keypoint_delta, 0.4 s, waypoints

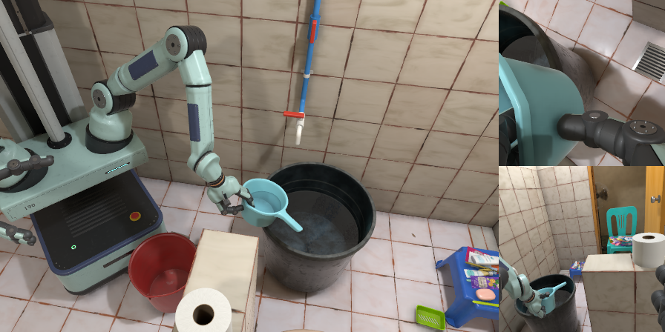R -453 654 498, 98 19 8, 4 21 -98, 152, tips 0 -92 177, 15 90 178, -15 90 178. L -23 1131 806, 40 92 -3, -86 36 -35, 0, tips 0 -12 158, 15 -34 180, -15 -28 179. Camera 1644, 1 74 67, 100 -1 0

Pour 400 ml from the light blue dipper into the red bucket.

R500500500 L404510454503500521498499529t500489492i500521494m500516495
